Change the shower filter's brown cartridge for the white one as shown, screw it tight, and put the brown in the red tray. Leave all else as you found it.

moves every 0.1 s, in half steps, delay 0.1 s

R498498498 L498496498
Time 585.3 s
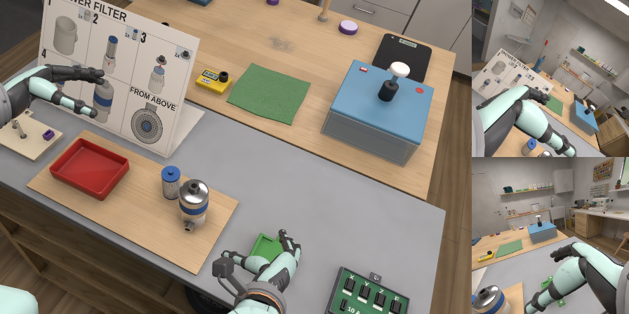C551 R521640318466561572592505539080t513490603i518589604m503590605e552578225 L458598355596527510515481403081t513510603i518411604m503411605e349577311

B503496500
B512487500
B520478500
B521476500
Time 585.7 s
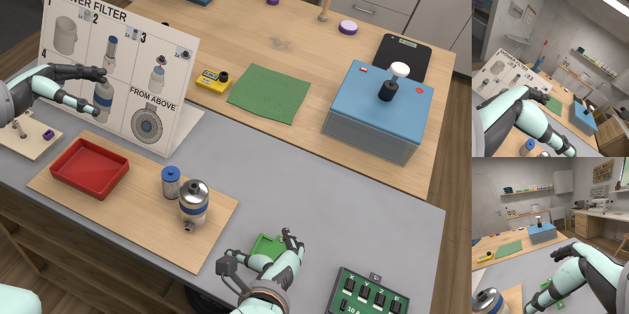C551 R524639319467561572592504539080t513490603i518589604m503590605e556578227 L461598355596526509515481403081t513510603i518411604m503411605e352577312

R516502501 B516482500
hold
hold
hold
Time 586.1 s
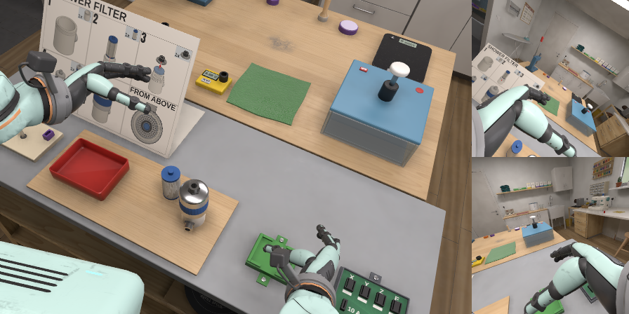C551 R537641322465560572592506539080t513490603i518589604m503590605e565578228 L474599359595528509515481403081t513510603i518411604m503411605e362577314

hold
L510500502
hold
hold
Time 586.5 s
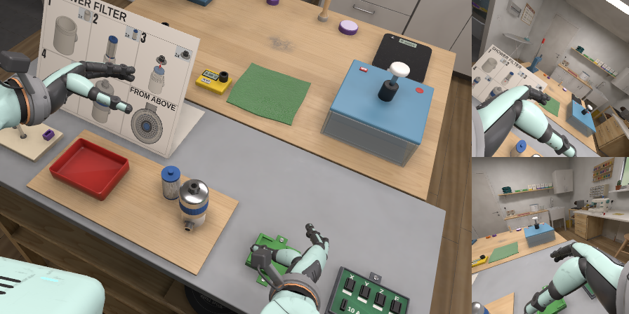C551 R533639321466561572592505539080t513490603i518589604m503590605e565578229 L470598358596527509515480403081t513510603i518411604m503411605e361577314

hold
hold
hold
hold
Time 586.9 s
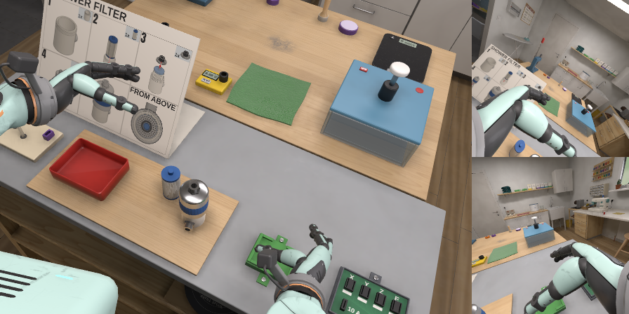C551 R534639321466561572592505539080t513490603i518589604m503590605e565578228 L471598358596527509515481403081t513510603i518411604m503411605e361577314

Le510484484
Le516470467
Le516468463
R501498494500504508500t500502501i500497501m500499500 L491492504497496495500t500497501i500502501m500501500e511478470
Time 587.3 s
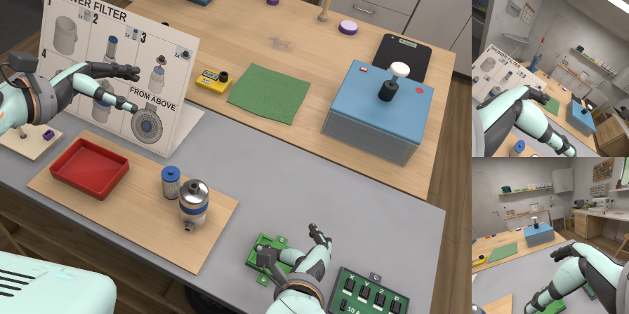C551 R534640321466561572592505539080t513490603i518589604m503590605e565578229 L471598358596527509515480403081t513510603i518411604m503411605e363574310

R505498489501508523500t500509503i500494502m500497501 L478484518491488486500t500492502i500505501m500503500e497496485
R511500486501514543500t500502501i500498501m500497500 L461474537481478473500t500497501i500502501m500502500
R514502483498520563500t500506501i500495501m500497500 L445464555471470463500t500502500i500499500m500501500
R515500479501524580500t500516502i500488502m500493500 L429462571460462450500m500499500
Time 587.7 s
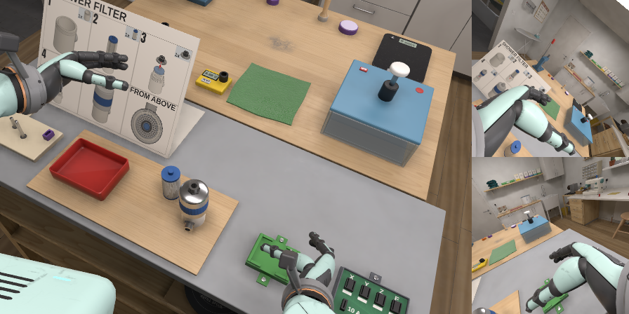C551 R536640319458551575591528531079t513494605i518585606m503587606e569582224 L465594365597514519522467408080t513506605i518414605m503413605e361573307

R511498478502526593500t500501501i500501500m500500499 L415468582450456440500
R505490479505526599500t500509501i500499500m500497500 L408482584443454432500
R500484484507524600500t500491498i500509498m500502500 L408500582438454429500e467570540
R499478487507520598500t500499500i500504499m500498500 L422520575435458433500
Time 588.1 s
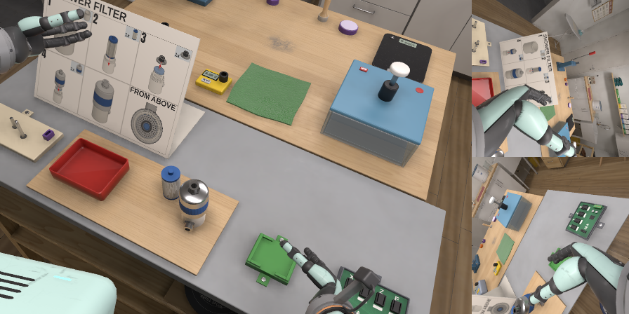C551 R537637315451508587546587518065t513503606i518578607m503583605e577597208 L444588387582482554518419445081t513509603i518413605m503412605e350591316

R500472492508518596500t500491498i500507498m500501500 L438536566434464436500
R501472494509514590500 L453546557435466441500e494578554
R501472494509510580500i500502499 L475554542437472449500e505584562
R501472496506508575500 L493558531440478454500
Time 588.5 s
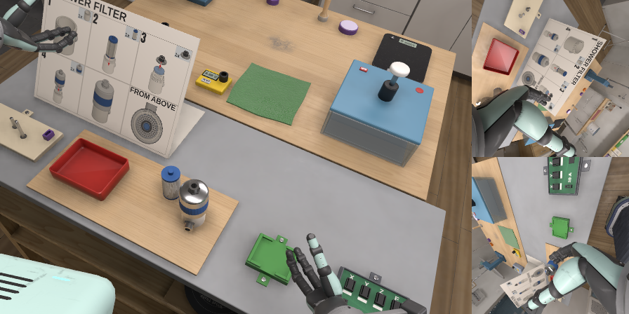C551 R538630314469473591482596522077t512494605i518584606m503584605e578604201 L433599401557485581485401492081t513509603i518413605m503412605e349607327

R505476497506506559500e503516488 L499546522452482465500
R505484497504504538500 L504530509469490481500
R501488496505500526500 L508520500478494487500
R501488496503498523500e513548497 L510516500480494489500e512514519
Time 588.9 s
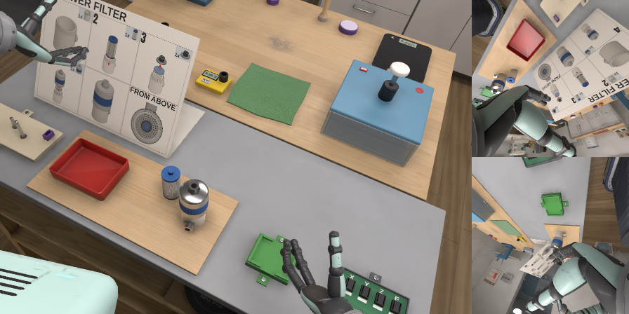C551 R540626314484463591454585527078t512494604i518584605m503584605e578607199 L433607404548498588467407516081t513509603i518413605m503412605e351614333

R502488498503498523500e514534501 L512516501482496490500
R497486493503500523500e509524498 L510514500482496490500
R498492491501502523500e509540498 L508524500480496489500
R503490497501502523500e504536499 L508518502480494489500
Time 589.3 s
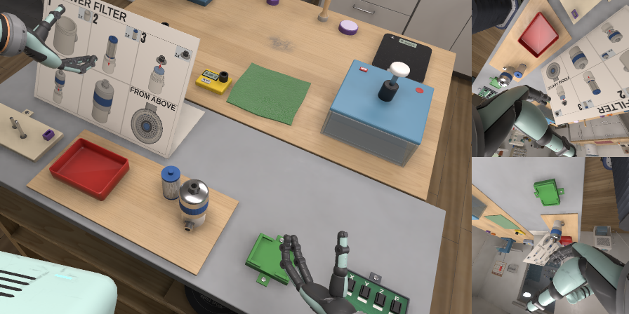C551 R541624314492458590438573529078t512494604i518584605m503584605e581618198 L436613405545509589458415530081t513509603i518413605m503412605e354617337

R504490499503502523500 L509520504480494489500
R511482498507502544500 L533538497461492483500
R521472496510502578500 L567562486432488475500
R531468497511500599500 L593570469417488478500
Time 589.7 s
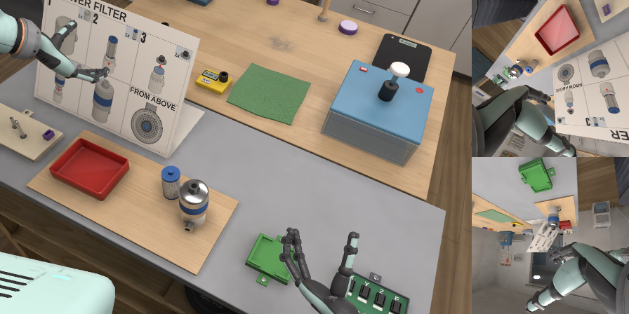C551 R543621314507454589420551532078t512494604i518584605m503584605e581627198 L442621405542527587447430547081t513509603i518413605m503412605e357621341

R537474498512500603500 L604564453415490487500
R539482500514498603500 L605550439421492497500
R541488501516496604500 L604538429427494505500
R540500503514494605500 L600530417431494514500
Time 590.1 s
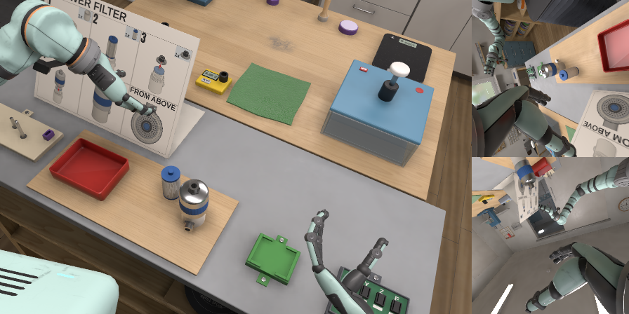C551 R553617314540465585409476532078t512494604i518584605m503584605e578657202 L465636393538572558438474574081t513509603i518413605m503412605e376628354

R537512508514492603500 L596520408436496523500
R532524513514492603500 L591512401442496530500
R527534516512492603500e417594562 L587506394447496537500
R516546522510492603500 L567516408459496536500
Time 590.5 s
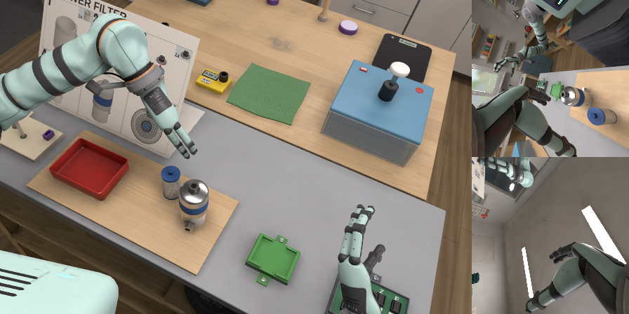C551 R562622317551495586455413522078t512494604i518584605m503584605e563683213 L486642371518597518437498578081t513509603i518413605m503412605e400628360

R504556528508490602500 L544540432474496527500
R482566535504490601500 L521552460484498515500
R460574540500488602500e385542565 L503550486
R437578544497488600500e420520548 L494532499
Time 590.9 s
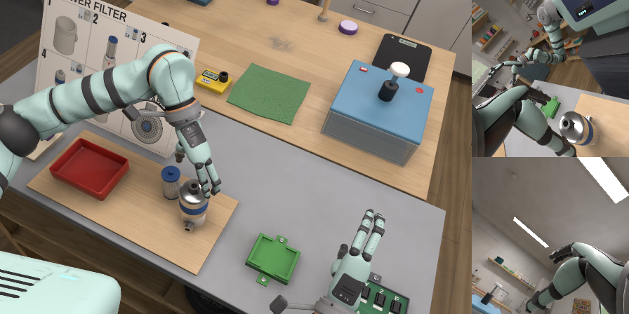C551 R561638325535526590530406516078t512494604i518584605m503584605e539700229 L494651357499600500436500577081t513509603i518413605m503412605e415630360

R419578542491488596500e442510541 L496512499
R406572535487486587500e453504537 L500500498500500500500
R394562528483486576500e460502534
R383552519480486565500e466500535
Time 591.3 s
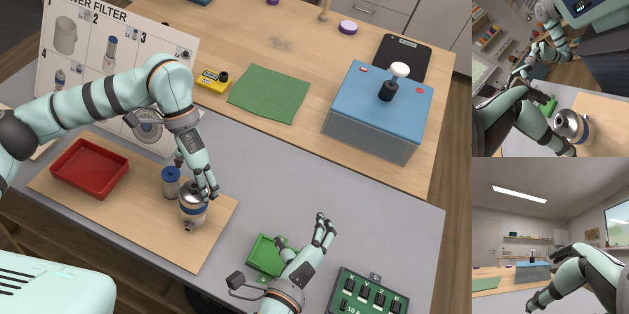C551 R540655334500545589582449526078t512494604i518584605m503584605e523703238 L494655358500600499436500577081t513509603i518413605m503412605e415633360

R379544512477484556500e468498534
R383534503480484547500e475496529
R394526497480484537500e482494525
R426528492485488523500e504498509
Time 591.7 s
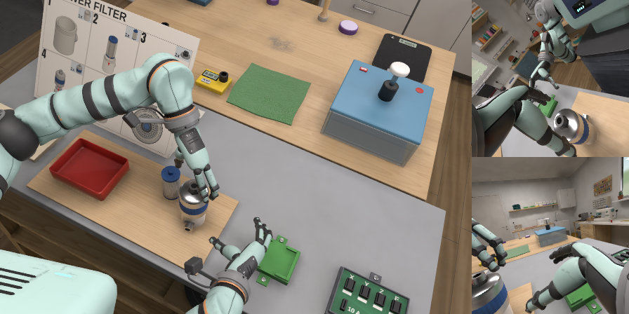C551 R510666336468552579591493541078t512494604i518584605m503584605e515703245 L494655358500600500436500577081t513509603i518413605m503412605e415633360

R463534490492492510500e531500490
R490528492497496505500e534502485
R501510496
hold
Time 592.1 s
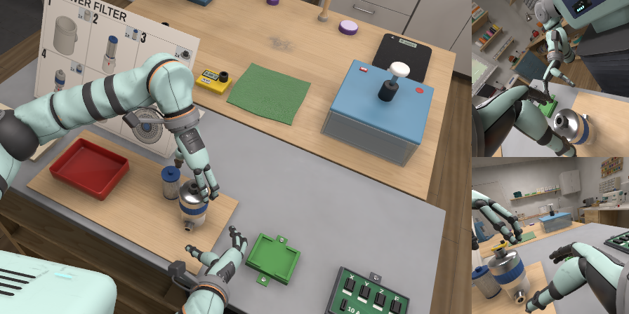C551 R505672335462553576590500544078t512494604i518584605m503584605e520703243 L494655358500600500436500577081t513509603i518413605m503412605e415633360

hold
hold
hold
hold
R501496496 L501494496
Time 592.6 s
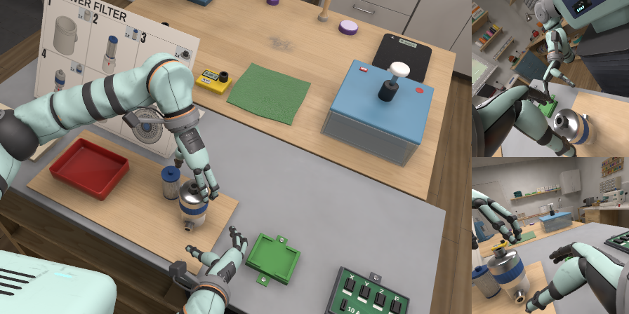C551 R505672335462553576590500544078t512494604i518584605m503584605e520703243 L494655358500600500436500577081t513509603i518413605m503412605e415633360

R501494496
L499496496
hold
hold
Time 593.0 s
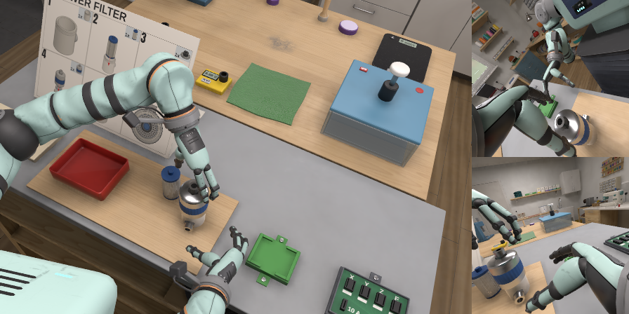C551 R505672335462553576590500544078t512494604i518584605m503584605e520703243 L494654358500600500436500577081t513509603i518413605m503412605e415633360

R493512513t500503500i500496500m500497500e523494509 L502510498t500493501i500503500m500503500
R485528532t500505500i500495500m500495500e543488520 L506524501t500491501i500505500m500505500
R480540547t500505500i500495500e552482532 L505534503i500504500m500505500
R477546558t500504500i500495500m500495500e537482539 L503538503502498500500t500495500i500500499m500505500
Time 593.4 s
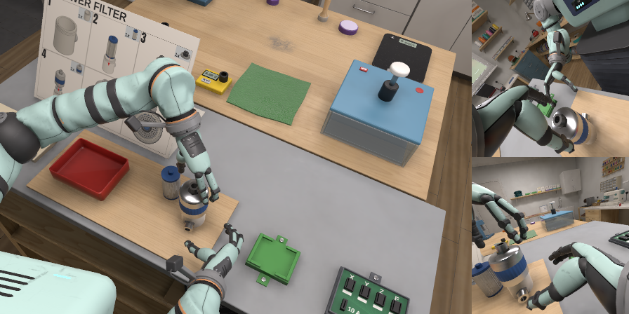C551 R503676340463553576590500544070t513498605i518580605m503581605e524702245 L495658358500600499436500577072t513502604i518419607m503415605e415634360

R475540560t500504500i500495500m500495500e509484541 L502536500t500495500i500497498m500505500
R472528555t500504500i500495500m500495500e495486542 L500534498t500495500i500497498m500505500
R473516547t500504500i500495500m500495500e489486541 L499530496t500494500i500492498m500505500
R479508538t500499500i500495500m500495500 L499526496t500495500m500505500
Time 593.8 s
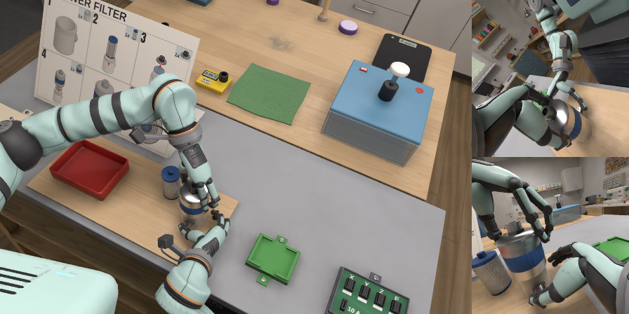C551 R498685353463553576590500544060t513502605i518574605m504575605e528699254 L495667359499600500435500576063t513497604i517421607m504421605e415639359

R487500522t500498500i500495500m500495500 L500514498t499500500m500505500
Ri500495500m500495500 Lt500501500m500505500
Ri500495500m500495500 Lm500505500
Ri501500500m500495500 Lm500505500
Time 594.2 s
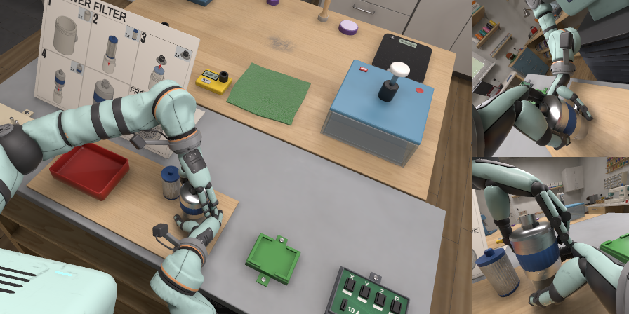C551 R495685358463553576590500544055t513501605i517568605m504569605e526697258 L495670359500600500435500576063t513496604i518413605m504427605e414641359

Ri500501500m500495500 Lm500505500
Rt500503500i500498500m500499500 Lt500493500i500503501m500501500
Rt500514500i500490499m500496499 Lt501480499i500512503m500504499
Rt501522499i500485498m500494498 Lt501468495i500520503m500509498
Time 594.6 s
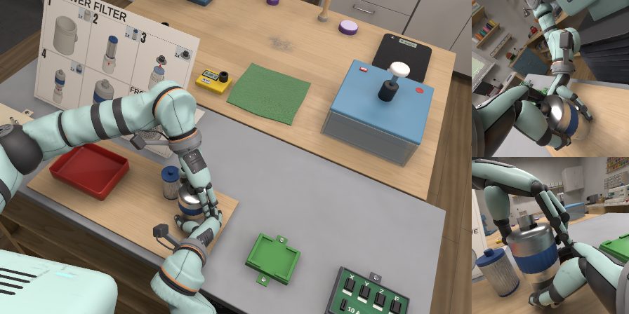C551 R495685358462553576590500544051t513502605i518567605m504566606e526697258 L495670359500600500435500576060t513495604i517415606m504429605e414641359

Rt502530496i499481495m500490497 Lt501467493i499520502m500512497
Rt502530495i499481495m500490497 Lt501467492m500514497
Rt502532493i499478494m500487497 Lt502466492i500511501
Rt502532493
hold
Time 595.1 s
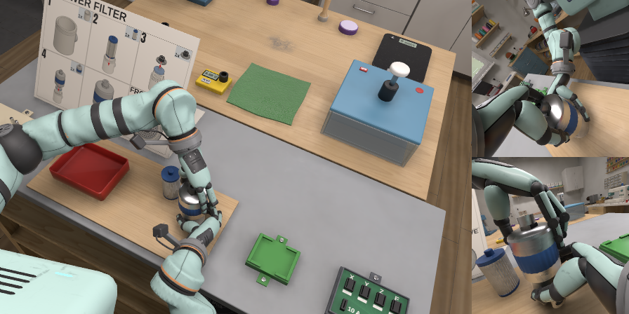C551 R495685358463553576590500544044t513507605i518563605m503565605e526697258 L495670359499600501435499576052t514492605i517424607m503430605e414641359

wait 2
R500498498
R500500498 L499498496498492498500
R500502498 L499498496498482498500
R500504498 L500496498500472498500
R500504498498500500500 L500496498500462500500
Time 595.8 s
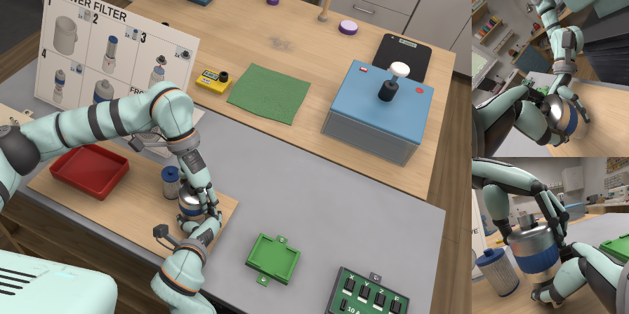C551 R495686358462553576590500544044t513507605i518563605m503565605e526697258 L495670358500600500430499571053t512492605i518424607m503430605e413642359

R500504498 L498498500498448500500
L498498500498434498500
L498496500500430498500t509467492i498511500m500515497e471530492
L500496500500434498500
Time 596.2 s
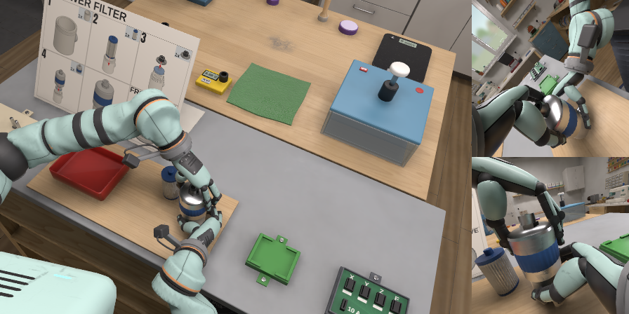C551 R495686358462553576589500545044t513508605i518563605m503565605e526697258 L495670358499600501408499540052t508491604i519424608m504429605e406647358

L500496498498448498500
L500496498498466498500
L503496497498482500500
L503496497
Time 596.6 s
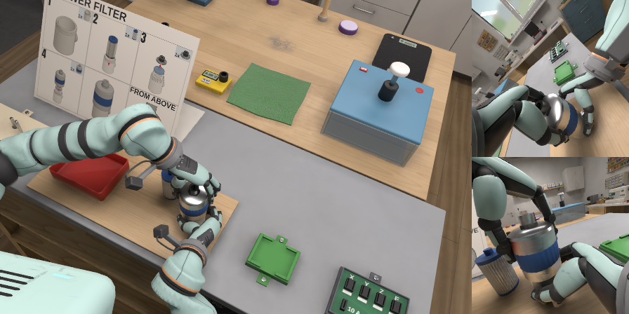C551 R495686358462553576589499545044t513508605i518563605m503565605e526697258 L494670359500600501400500502052t513492605i517425607m504430605e403650357

hold
hold
L500498498500500500500
hold
hold
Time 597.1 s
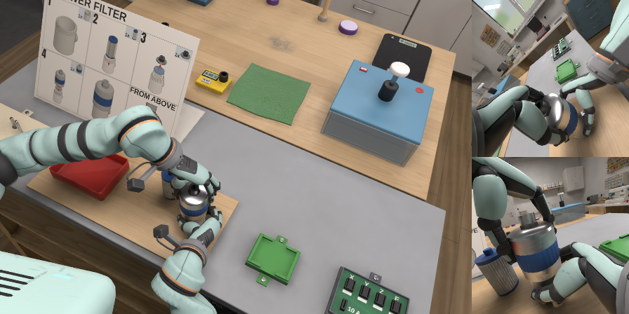C551 R496686358462553576590499545044t513508605i518563605m503565605e526697258 L494670359499600500400499499051t513491605i517425607m504430605e403650357

hold
L500498498500500500500
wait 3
L503496497500504498500t503476496i499507501m500510499
L503496495500508498500t501493500i500502500m500503500
L503496495500510498500t500501500i501500500m500499500
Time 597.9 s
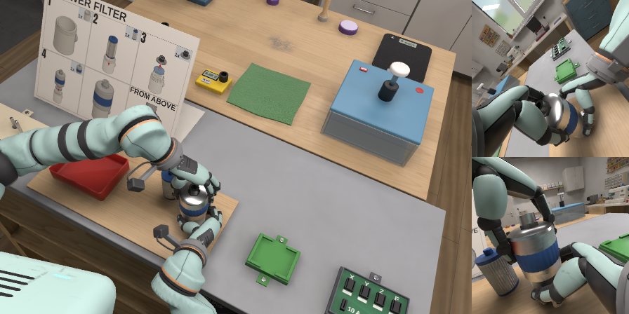C551 R496686358463553576590499545044t513508605i518563605m503565605e526697258 L494670359499600500400499500052t514492605i517425607m503430605e403650357

L503496495498516498500t500501500i501499500m500498500
L501498494498532498500t500501500i500498501m500498500
L501498496500550500500t500501500i500497500m500497500
Rt500532493m501487497 L501498496500576500500t500505499i500495499m501493500
